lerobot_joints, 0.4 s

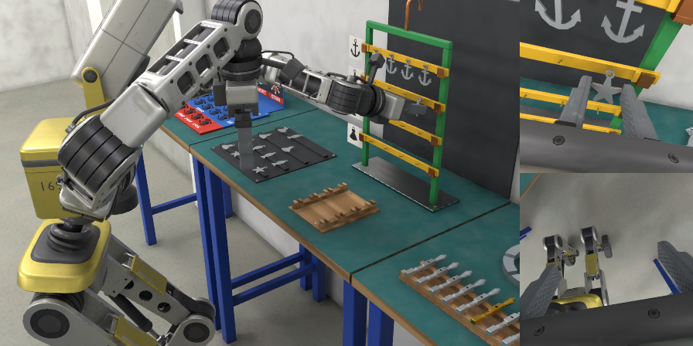R joints 155 52 -115 97 -48 113 -135, 334 -270 1120, 0 0 -100, 0 -100 0, 110. L joints 112 -7 -121 47 57 -73 -88, 708 69 1032, 82 46 -33, 48 -88 -1, 34. Torso joints 272. Base. Camera 346 -1161 1530, 1 89 -46, 100 -4 -5
{"right_j1.pos": 155.2, "right_j2.pos": 51.7, "right_j3.pos": -115.0, "right_j4.pos": 97.0, "right_j5.pos": -47.9, "right_j6.pos": 113.3, "right_j7.pos": -134.6, "right_grip.pos": 100, "left_j1.pos": 112.2, "left_j2.pos": -7.0, "left_j3.pos": -121.0, "left_j4.pos": 47.5, "left_j5.pos": 57.3, "left_j6.pos": -73.3, "left_j7.pos": -88.5, "left_grip.pos": 31, "t1.pos": 271.5, "forward.pos": 0.0, "left.pos": 0.0, "turn_left.pos": 0.0}

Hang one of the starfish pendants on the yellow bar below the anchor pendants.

{"right_j1.pos": 155.2, "right_j2.pos": 51.7, "right_j3.pos": -115.0, "right_j4.pos": 97.0, "right_j5.pos": -47.9, "right_j6.pos": 113.2, "right_j7.pos": -134.6, "right_grip.pos": 100, "left_j1.pos": 110.0, "left_j2.pos": -7.2, "left_j3.pos": -124.3, "left_j4.pos": 48.4, "left_j5.pos": 49.5, "left_j6.pos": -72.3, "left_j7.pos": -82.3, "left_grip.pos": 25, "t1.pos": 272.0, "forward.pos": 0.0, "left.pos": 0.1, "turn_left.pos": 0.0}
